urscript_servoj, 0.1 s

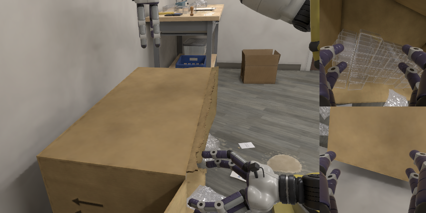R joints 125 43 -112 74 -68 98 128, 797 -489 921, 0 0 -100, 17 98 0, 202, tips 29 -117 235, 29 116 235, -29 116 235, -29 -116 235. L joints 71 45 -111 111 -45 -35 -133, 764 81 522, 73 -64 -23, -57 -76 32, 162, tips 29 94 234, 29 -94 234, -29 -94 234, -29 94 235. Torso joints 362. Camera 1073 710 1130, -23 -88 -42, -96 27 -4
servoj([2.1828, 0.7503, -1.9482, 1.2958, -1.1881, 1.7111, 2.2382]) # right
rq_move(0) # right
set_thumb([0.029, -0.117, 0.235]) # right
set_index([0.029, 0.116, 0.235]) # right
set_middle([-0.029, 0.116, 0.235]) # right
set_ring([-0.029, -0.116, 0.235]) # right
servoj([1.2420, 0.7794, -1.9401, 1.9295, -0.7925, -0.6169, -2.3257]) # left
rq_move(50) # left
set_thumb([0.029, 0.094, 0.234]) # left
set_index([0.029, -0.094, 0.234]) # left
set_middle([-0.029, -0.094, 0.234]) # left
set_ring([-0.029, 0.094, 0.235]) # left
set_torso([0.362])

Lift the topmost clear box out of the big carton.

servoj([2.1830, 0.7539, -1.9472, 1.3001, -1.1886, 1.7073, 2.2392]) # right
servoj([1.3750, 0.6498, -2.0584, 1.9239, -0.4560, -0.7493, -2.5846]) # left
set_thumb([0.029, 0.093, 0.234]) # left
set_ring([-0.029, 0.094, 0.234]) # left
